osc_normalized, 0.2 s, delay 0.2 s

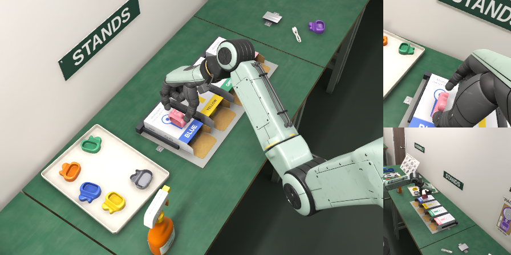R 642 -140 100, 0 28 -96, 100 -2 0, 30, tips 20 22 149, 19 90 150, 8 52 89, -13 48 80. Base. Camera 147 403 1008, 38 -46 -80, -80 -60 -3

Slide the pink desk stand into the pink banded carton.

[-0.003, 0.006, 0.005, -0.229, 0.002, -0.001, 0.48, 0.000, 0.000, 0.000, 0.000, 0.000, 0.000, 0.000, 0.000, 0.000, 0.000, 0.000, 0.000, 0.000, 0.000, 0.000]
